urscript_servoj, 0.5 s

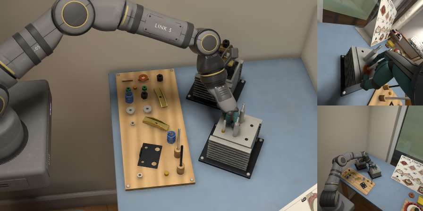R joints -37 65 -44 64 3 54 92, 622 30 88, 9 3 -100, 25 -97 -1, 17, tips 14 18 91, 15 58 91, 5 37 54. Torso joints 580. Base. Camera 355 -720 1071, 8 64 -77, 99 -12 0
servoj([-0.6489, 1.1414, -0.7733, 1.1200, 0.0586, 0.9472, 1.6034])
rq_move(200)
set_thumb([0.014, 0.018, 0.091])
set_index([0.015, 0.058, 0.091])
set_middle([0.005, 0.037, 0.054])
set_torso([0.580])
set_base([0.000, 0.000, 0.0000])

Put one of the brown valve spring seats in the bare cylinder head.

servoj([-0.6504, 1.0973, -0.7826, 1.1285, 0.0515, 0.9722, 1.5802])
rq_move(188)
set_thumb([0.013, 0.017, 0.091])
set_index([0.014, 0.063, 0.091])
set_base([0.000, 0.000, -0.0002])
